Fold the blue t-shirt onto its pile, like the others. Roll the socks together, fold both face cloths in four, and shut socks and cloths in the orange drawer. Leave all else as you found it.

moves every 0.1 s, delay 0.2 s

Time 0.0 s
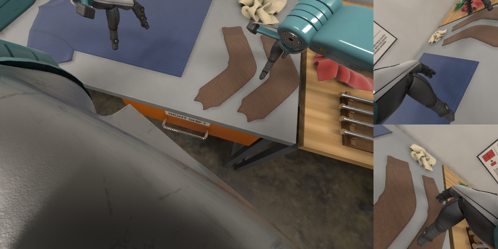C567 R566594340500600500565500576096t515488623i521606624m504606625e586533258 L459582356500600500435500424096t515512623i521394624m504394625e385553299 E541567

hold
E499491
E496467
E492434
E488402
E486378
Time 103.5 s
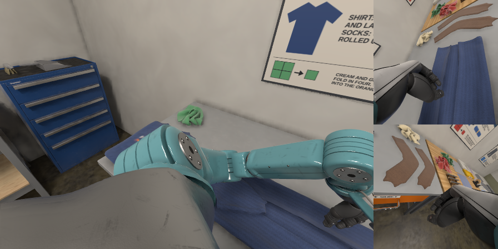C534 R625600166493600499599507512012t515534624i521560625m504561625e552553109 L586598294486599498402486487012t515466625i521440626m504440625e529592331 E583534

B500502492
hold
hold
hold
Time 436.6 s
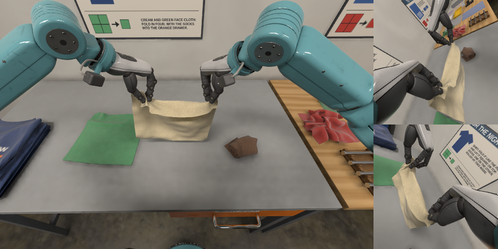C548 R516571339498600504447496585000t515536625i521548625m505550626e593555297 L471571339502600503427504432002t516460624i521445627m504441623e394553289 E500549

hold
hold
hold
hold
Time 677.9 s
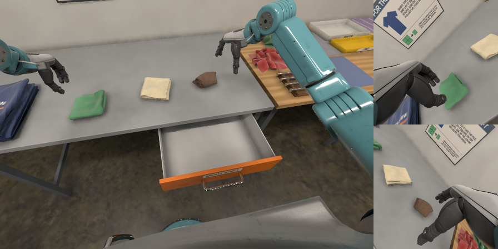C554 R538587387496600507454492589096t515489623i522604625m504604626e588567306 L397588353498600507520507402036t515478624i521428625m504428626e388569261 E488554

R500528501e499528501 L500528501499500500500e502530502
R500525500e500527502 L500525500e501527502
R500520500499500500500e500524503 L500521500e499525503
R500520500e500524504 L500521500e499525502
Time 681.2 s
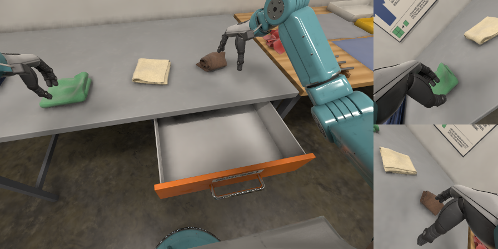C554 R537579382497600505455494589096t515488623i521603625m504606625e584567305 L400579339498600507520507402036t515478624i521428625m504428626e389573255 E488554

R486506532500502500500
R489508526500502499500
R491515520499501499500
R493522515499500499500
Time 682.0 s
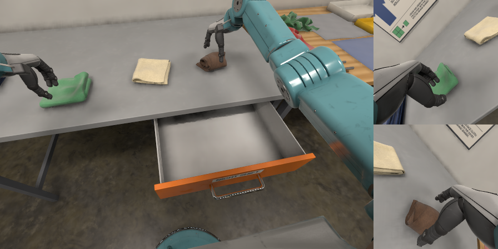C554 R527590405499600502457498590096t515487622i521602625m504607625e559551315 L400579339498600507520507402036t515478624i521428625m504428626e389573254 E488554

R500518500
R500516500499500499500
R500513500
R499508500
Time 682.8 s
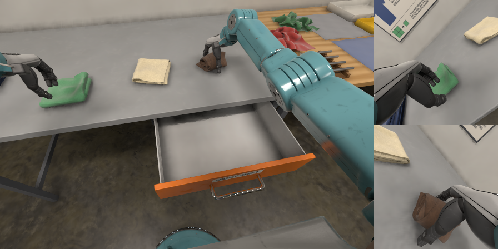C554 R527601405500600501457499590096t515487622i521602625m504607625e556552314 L400579339498600507520507402036t515478624i521428625m504428626e389573255 E488554

Ri500506498
Ri500507498
Ri500504499
Ri500501500
Ri500499500
hold
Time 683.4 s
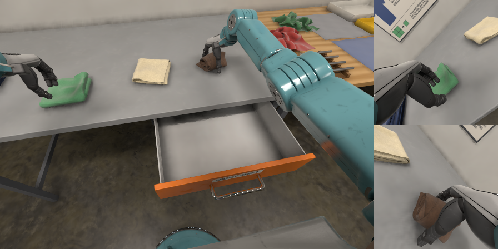C554 R527601405500600501457499590096t515487622i521607624m504607625e556553314 L400579339498600507520507402036t515478624i521428625m504428626e389573255 E488554

hold
hold
hold
hold
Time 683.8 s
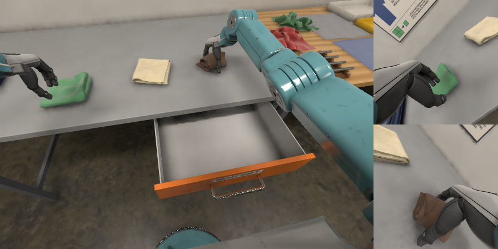C554 R527601405500600501457499590096t515487623i521602625m504607625e556552314 L400579339498600507520507402036t515478624i521428625m504428626e389573255 E488554

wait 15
Rt500504502i500501500m500498501
Rt500513502i500496500m500492501
Rt500517502i500491500m500487501
Ri500489500m500489500
Rt500510500i500490500m500489500
Rt500510500i500490500m500489500
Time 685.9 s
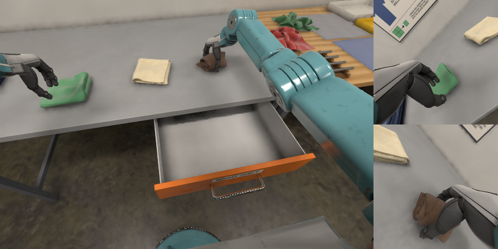C554 R527601405500600501457499590076t515503625i521593626m504595626e556552314 L400579339498600507520507402036t515478624i521428625m504428626e389573255 E488554

Rt500511500i500490500m500488500
Rt500510500i500490500m500488500
Rt500509500i500489500m500488500
Rt500500499i500498499m500498499
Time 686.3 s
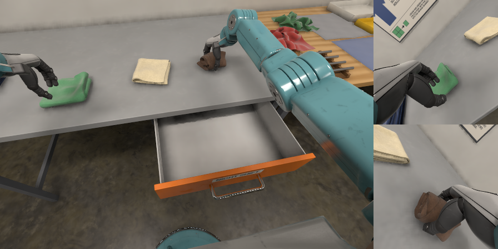C554 R527601405500600501457499590051t515515625i521580626m504581626e556552314 L400579339498600507520507402036t515478624i521428625m504428626e389573255 E488554

Rt501517496i500488497m500494498
Rt503532491i499479495m501488497
Rt504538487i499474493m501485496
Rt503526490m500488497
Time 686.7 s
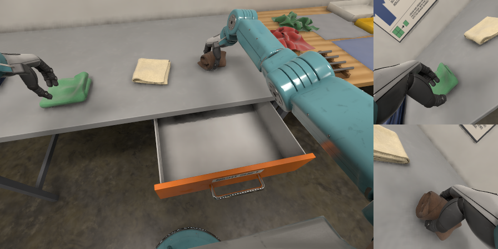C554 R527601405500600501457499590023t516531622i521566623m504571624e556552314 L400579339498600507520507402036t515478624i521428625m504428626e389573254 E488554

R501500499t502513496i500487497m500493499
Rt501506499i500492499m500497501
Rt500501501i500494500m500498501
Rt500500501i500496500
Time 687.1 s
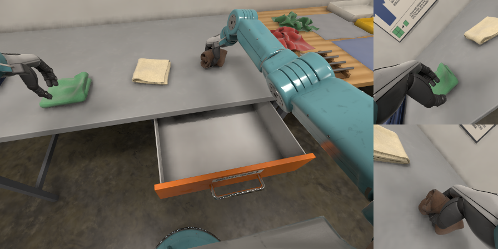C554 R527601405500600501457499590009t516539621i521562624m504563623e557553314 L400579339498600507520507402036t515478624i521428625m504428626e389573255 E488554

R500501499t500498501m500498500
Rt500498501i500498500m500498501
R501501499t500498501i500499500m500499501
R501500499
Rt500499500
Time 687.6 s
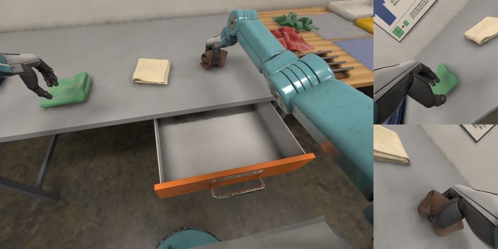C554 R527601405500600501457499590013t516534623i521561625m504562625e557554314 L400579339498600507520507402036t515478624i521428625m504428626e389573255 E488554

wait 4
Rt500500501i501500500
hold
hold
Ri500499500
hold
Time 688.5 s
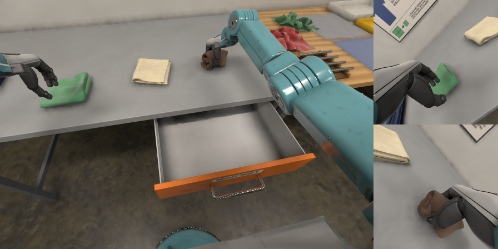C554 R528601404500600501457499590016t515531625i522561625m504562625e558555314 L400579339498600507520507402036t515478624i521428625m504428626e389573255 E488554

Rm500499500
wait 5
R500497500
R500494500
R501491499
R501489499
R501488498501500501500
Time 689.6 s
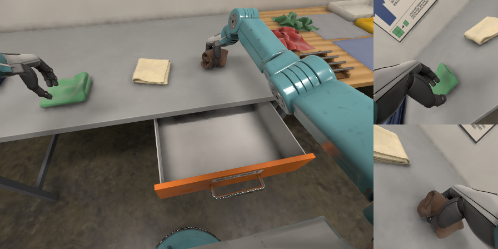C554 R528598404500600501457500590016t515531625i522561625m504562625e559554314 L400579339498600507520507402036t515478624i521428625m504428626e389573254 E488554

R501488498
R503489496500501500500
R505489493500502500500
R509490488501502500500
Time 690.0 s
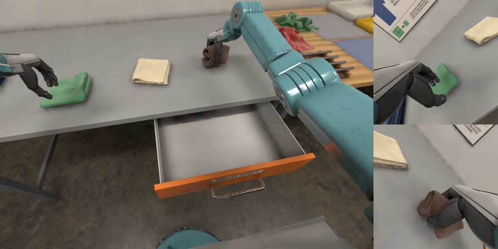C554 R528593403499600501458498591016t515531625i522561625m504562625e561555314 L400579339498600507520507402036t515478624i521428625m504428626e389573254 E488554

R512490483501502501500
R515490479500502501500
R516490477500502500500
R514492480e525509491
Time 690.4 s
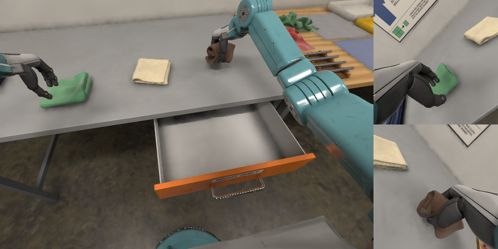C554 R532590398499600503460497592016t515531625i522561625m504562625e568561311 L400579339498600507520507402036t515478624i521428625m504428626e389573254 E488554

R511495485500501500500
R506498492
hold
hold
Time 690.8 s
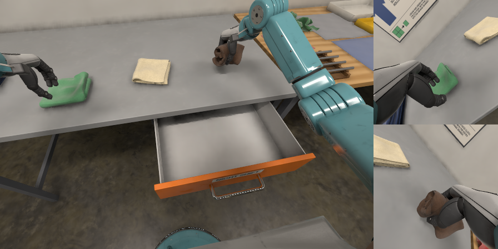C554 R538587390499600504462496592016t515531625i522561625m504562625e579566307 L400579339498600507520507402036t515478624i521428625m504428626e389573255 E488554

hold
hold
hold
R504500493
R509500485500501500500
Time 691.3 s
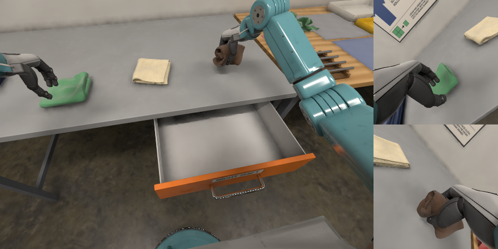C554 R538587390499600503462497592016t515531625i522561625m504562625e579566307 L400579339498600507520507402036t515478624i521428625m504428626e389573255 E488554

R515501476
R517501471500501501500
R518503469500501501500
R518504469500501500500
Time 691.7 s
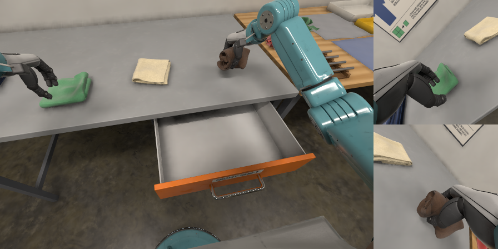C554 R542587382499600504463496593016t515531625i522561625m504562625e585569304 L400579339498600507520507402036t515478624i521428625m504428626e389573254 E488554

R517504469500502500500
R516504469
R516505469499501500500
R516506470499501500500
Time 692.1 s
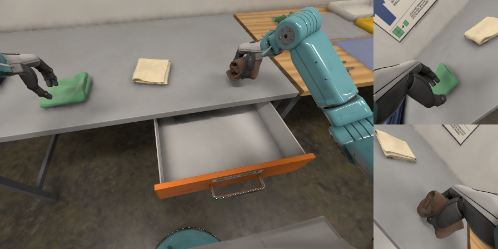C554 R550588368498600505465495594016t515531625i522561625m504562625e599575292 L400579339498600507520507402036t515478624i521428625m504428626e389573254 E488554

R515506470500502500500
R515507470
R516508469500501500500
R516510469500501501500
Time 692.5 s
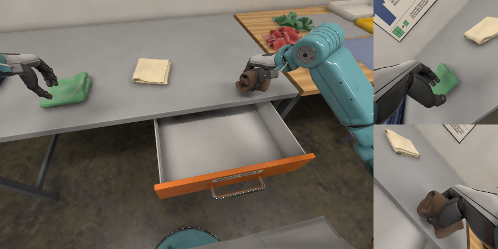C554 R557591355499600505467494594016t515531625i522561625m504562625e609576281 L400579339498600507520507402036t515478624i521428625m504428626e389573254 E488554

R514511470500501501500
R513513472500501500500
R511514475500502500500
R509515477
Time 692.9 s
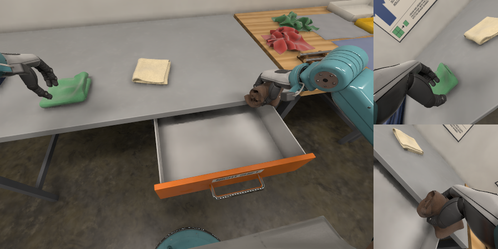C554 R563596342498600506469493595016t515531625i522561625m504562625e619575267 L400579339498600507520507402036t515478624i521428625m504428626e389573254 E488554

R507518480
R506521482499500499500
R505524485
R504526487
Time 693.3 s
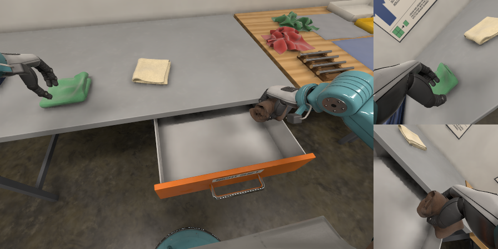C554 R566602334498600506470493595016t515531625i522561625m504562625e622575258 L400579339498600507520507402036t515478624i521428625m504428626e389573255 E488554

R503526489499500500500
R502524492
R501522495499500499500
R501521496
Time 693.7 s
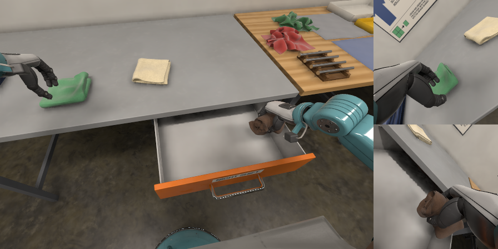C554 R568614329498600505470495595016t515531625i522561625m504562625e622579248 L400579339498600507520507402036t515478624i521428625m504428626e389573255 E488554

R500520497499500500500
R500519498499500500500
R500515499
R500510500
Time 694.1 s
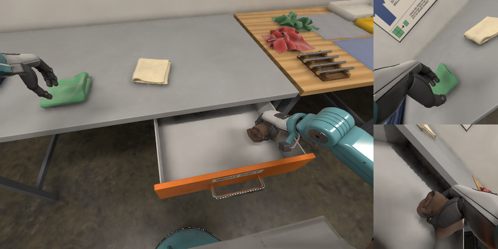C554 R568623327499600504470496595016t515531625i522561625m504562625e620581245 L400579339498600507520507402036t515478624i521428625m504428626e389573255 E488554

R500505500
hold
hold
hold
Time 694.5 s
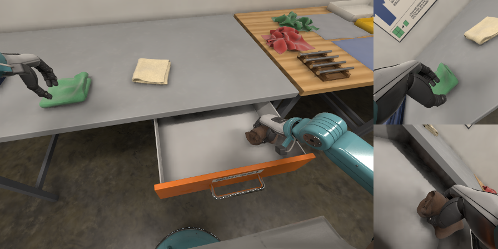C554 R568625327499600504470496595016t515531625i522561625m504562625e620582244 L400579339498600507520507402036t515478624i521428625m504428626e389573255 E488554

hold
R500502500
R500505501499500500500
R501509501
R501511501
R500512500
R500512500
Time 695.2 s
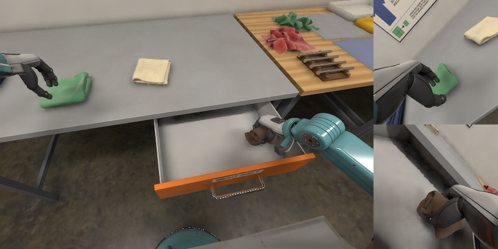C554 R568627328499600503470497595016t515531625i522561625m504562625e619583244 L400579339498600507520507402036t515478624i521428625m504428626e389573254 E488554

R501512501499500499500
R501511500
R500509501
R500506501
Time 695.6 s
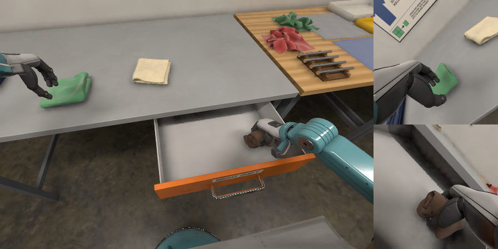C554 R568633328500600502470498595016t515531625i522561625m504562625e617585244 L400579339498600507520507402036t515478624i521428625m504428626e389573255 E488554

R500503500
hold
hold
hold
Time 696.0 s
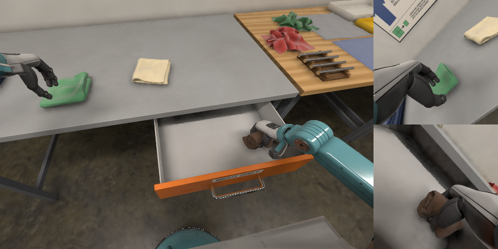C554 R568635328500600502470498595016t515531625i522561625m504562625e617585244 L400579339498600507520507402036t515478624i521428625m504428626e389573255 E488554

hold
R500501501
R500502501t500496500i500504501m500505501
R500502501t500484501i500517502m500518502
Rt500474500i500527500m500523501
R500501500t500475499i499524499m500523499
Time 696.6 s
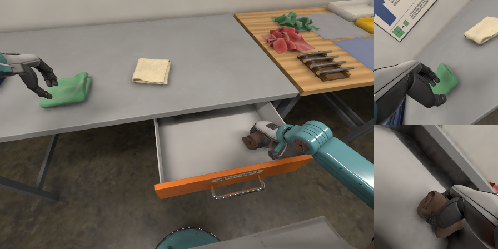C554 R568636328500600502470498595027t515526625i522568627m504568626e617586244 L400579339498600507520507402036t515478624i521428625m504428626e389573254 E488554

Rt500480498
R500501501t500491499m500511498
Rt500499500m500505499
Rm500501500
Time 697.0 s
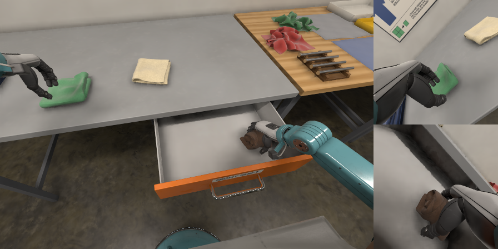C554 R568636328500600502470498595077t515499624i521591626m504591625e616586244 L400579339498600507520507402036t515478624i521428625m504428626e389573255 E488554

R500500501
Rt500502500
R499500501m500499500
hold
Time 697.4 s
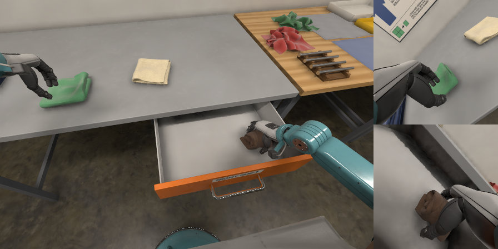C554 R568636329500600502470498595076t515501624i521591626m504593625e616586244 L400579339498600507520507402036t515478624i521428625m504428626e389573255 E488554

R500500501
hold
hold
R500500501
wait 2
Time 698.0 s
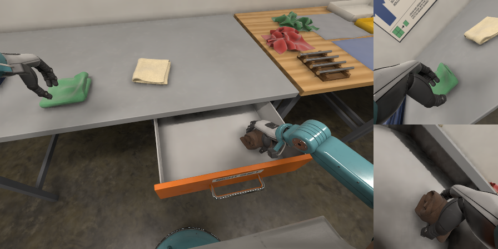C554 R568636329500600502470498595075t515502624i521591626m504592625e616586245 L400579339498600507520507402036t515478624i521428625m504428626e389573254 E488554

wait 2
R500499501t500494500i500506500m500505500
R500498501t500490500i500510500m500510500
R500498501
R500498501
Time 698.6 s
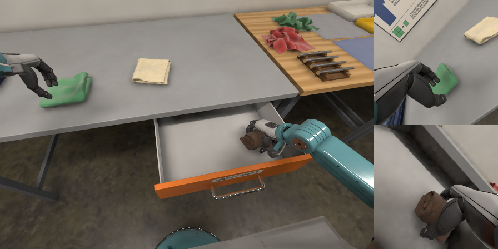C554 R568636329500600502470498595086t515496624i521598626m504597625e616586245 L400579339498600507520507402036t515478624i521428625m504428626e389573254 E488554

R500498500
R500497500
R500495500
R500491500
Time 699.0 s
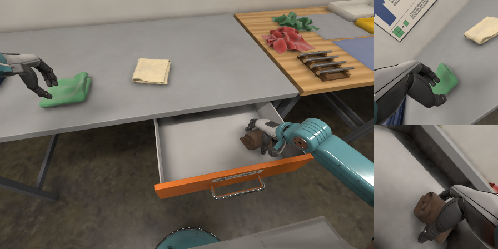C554 R568635329500600502470498595095t515492624i521601626m504602625e616586245 L400579339498600507520507402036t515478624i521428625m504428626e389573255 E488554

R499487500501500501500
R499484500
R500480500500500500500
R501477500
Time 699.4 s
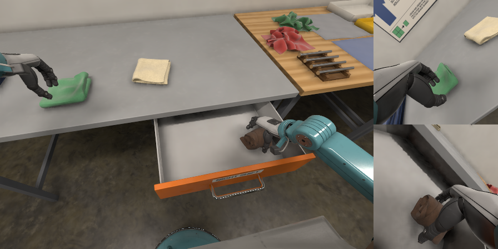C554 R568630330499600503470497595095t515492624i521601626m504602625e618584246 L400579339498600507520507402036t515478624i521428625m504428626e389573255 E488554

R500475500
R500474500
R500483500
R500494500
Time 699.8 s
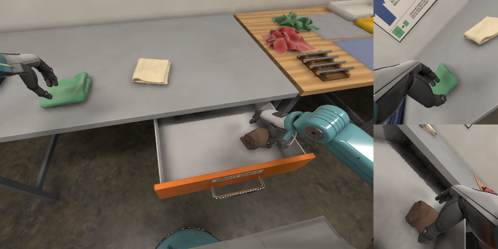C554 R568619329499600502470497595095t515492624i521601626m504602625e621580248 L400579339498600507520507402036t515478624i521428625m504428626e389573255 E488554

hold
R500500500
R500498500t500503500i500498500m500497500
R499490500t500509500i500492500m500491500
R498480500500501500500t500512500i500489500m500488500
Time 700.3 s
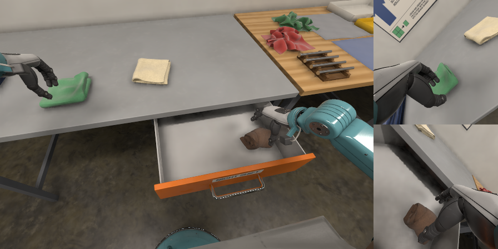C554 R568618329499600502470498595095t515492624i521601626m504602625e621580249 L400579339498600507520507402036t515478624i521428625m504428626e389573254 E488554

R494471501t500511500i500490500m500488500
R490466502501501500500t500506500i500495500m500499500
R485467503t500510500i500495500m500496500
R481471505501501500500t500501500i501500500
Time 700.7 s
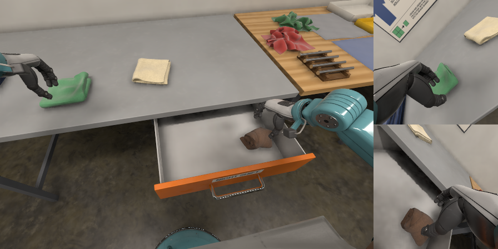C554 R566606330499600503471497596068t515506625i521588626m504589625e622577254 L400579339498600507520507402036t515478624i521428625m504428626e389573255 E488554

R473475510t500502500i501497500m500495500
R465478515500501501500t501510500i500494500m500497500
R460482518501501501500t501524497i499485499m500493499
R458487519501501501500t500498500i500500499m500499500
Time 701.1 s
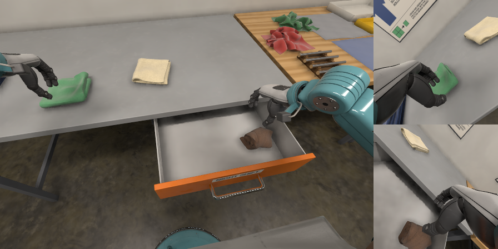C554 R555595334499600504473496596059t515511625i521584626m504585625e616578269 L400579339498600507520507402036t515478624i521428625m504428626e389573255 E488554

R457491520501502500500
R456493520501502500500
R454495521500502500500
R453496521500502500500
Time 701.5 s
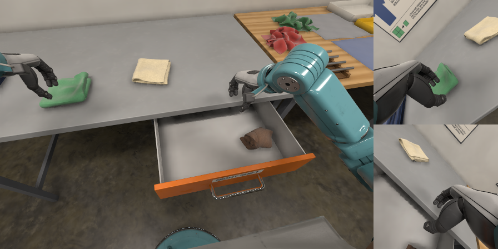C554 R536591342499600505475495597058t515511625i521584625m504584625e598582287 L400579339498600507520507402036t515478624i521428625m504428626e389573255 E488554

R453496522501502501500
R453497522501502501500
R454498522501502500500
R456499521501502500500
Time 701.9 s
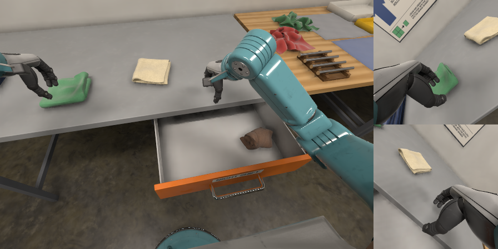C554 R516589351499600504478496598060t515510625i521584625m504584625e578581298 L400579339498600507520507402036t515478624i521428625m504428626e389573255 E488554

R459499520501502501500
R461500519500502501500
R463502518500502501500e471483511
R464503517501502500500e474481510
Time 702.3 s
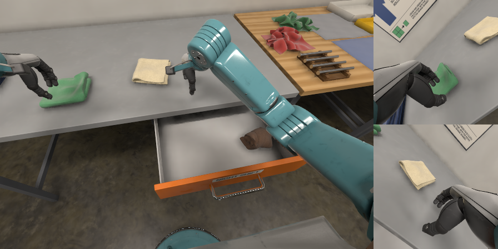C554 R498589360499600504481496598060t515510625i521584625m504584625e560577304 L400579339498600507520507402036t515478624i521428625m504428626e389573255 E488554

R467504517501502501500e472484506
R468504516500502501500e470487503
R475504513
R484504509501501501500
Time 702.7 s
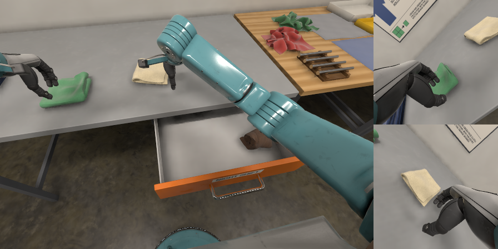C554 R484590367500600504484496599060t515510625i521584625m504584625e548569307 L400579339498600507520507402036t515478624i521428625m504428626e389573255 E488554

R493502505
R498501502
hold
hold
